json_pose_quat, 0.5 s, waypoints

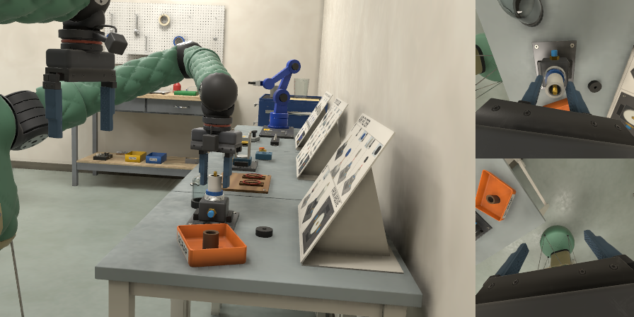R 541 -145 1061, 0 0 -100, -10 -100 0, 110. L 623 251 902, 0 0 -100, 100 -4 0, 46. Camera 1039 -846 1166, -31 93 -17, 95 32 5
{"right": {"position": [0.541, -0.145, 1.061], "rotation": [0.000, 0.999, -0.050, 0.001], "gripper": 0.110}, "left": {"position": [0.623, 0.251, 0.902], "rotation": [0.001, -0.720, -0.694, 0.001], "gripper": 0.046}}

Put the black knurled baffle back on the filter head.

{"left": {"position": [0.623, 0.251, 0.938]}}
